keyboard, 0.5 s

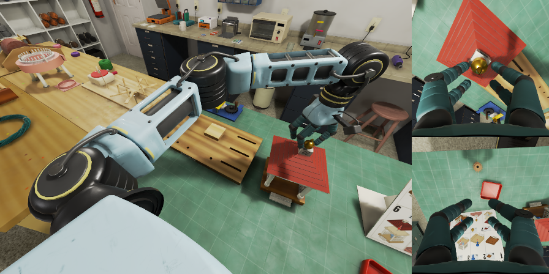R 490 270 -94, 0 100 0, -83 0 55, 26, tips 19 -22 131, 19 21 131, -19 22 131, -19 -21 131. L 299 356 318, 0 100 0, -98 0 -20, 35, tips 19 25 131, 19 -26 131, -19 -25 131, -19 25 131. Base. Camera 590, 0 74 67, 100 0 0

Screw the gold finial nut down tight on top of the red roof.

R> x1 L> a11 s10 q50 x1
